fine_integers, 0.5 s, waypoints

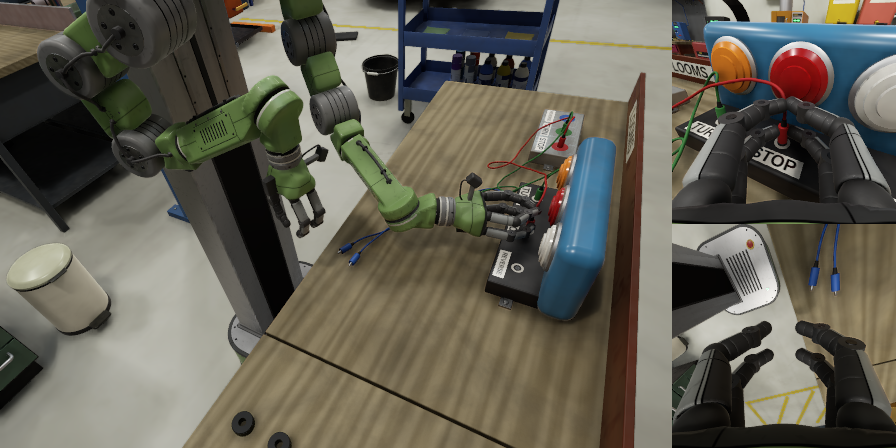R 251 -161 966, 0 0 -100, 95 -30 0, 26, tips 19 -21 147, 18 21 146, -18 22 146, -18 -21 147. L 650 55 938, 92 38 -8, 39 -92 4, 0, tips 20 8 145, 18 -3 142, -18 -11 145, -18 11 145. Base. Camera 651 -608 1513, -42 59 -69, 87 48 -11
25058,-16078,96582,25360,18517,-41,2551,1873,-2075,14681,1842,2076,14636,-1842,2160,14639,-1842,-2112,14670,65046,5521,93839,-20931,-4661,-19546,0,1979,799,14457,1842,-323,14236,-1842,-1142,14530,-1842,1079,14537,0,0,0

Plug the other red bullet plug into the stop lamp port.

25022,-16057,96604,25368,18522,-64,2584,1872,-2072,14684,1842,2083,14631,-1842,2208,14696,-1842,-2071,14647,64807,5586,91484,-21079,-4713,-19404,0,1865,-1785,12781,1842,2974,11725,-1842,3029,11547,-1842,-3067,11558,3,-4,-2
